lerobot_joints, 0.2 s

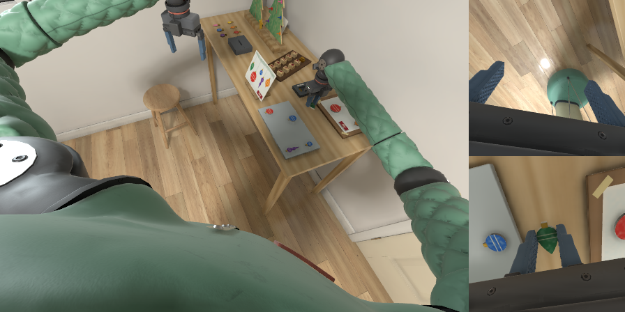R joints 50 19 -53 80 49 -100 2, 869 -58 65, 0 0 -100, 68 -73 0, 27. L joints 65 70 -61 115 84 -98 43, 676 433 308, 0 0 -100, 0 -100 0, 110. Torso joints 799. Base. Head 22 60. Camera 126 30 720, 46 19 -87, 38 -93 0
{"right_j1.pos": 50.5, "right_j2.pos": 18.8, "right_j3.pos": -53.3, "right_j4.pos": 79.7, "right_j5.pos": 48.7, "right_j6.pos": -100.1, "right_j7.pos": 1.6, "right_grip.pos": 24, "left_j1.pos": 65.5, "left_j2.pos": 69.6, "left_j3.pos": -61.3, "left_j4.pos": 115.0, "left_j5.pos": 84.4, "left_j6.pos": -98.3, "left_j7.pos": 42.8, "left_grip.pos": 100, "t1.pos": 798.6, "forward.pos": 0.0, "left.pos": 0.0, "turn_left.pos": 0.0, "pan.pos": 22.1, "tilt.pos": 59.9}

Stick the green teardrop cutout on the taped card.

{"right_j1.pos": 50.0, "right_j2.pos": 17.9, "right_j3.pos": -49.8, "right_j4.pos": 76.5, "right_j5.pos": 46.3, "right_j6.pos": -100.6, "right_j7.pos": 14.3, "right_grip.pos": 21, "left_j1.pos": 65.5, "left_j2.pos": 69.6, "left_j3.pos": -61.3, "left_j4.pos": 115.0, "left_j5.pos": 84.4, "left_j6.pos": -98.3, "left_j7.pos": 42.8, "left_grip.pos": 100, "t1.pos": 798.6, "forward.pos": 0.0, "left.pos": 0.0, "turn_left.pos": 0.0, "pan.pos": 22.0, "tilt.pos": 59.9}
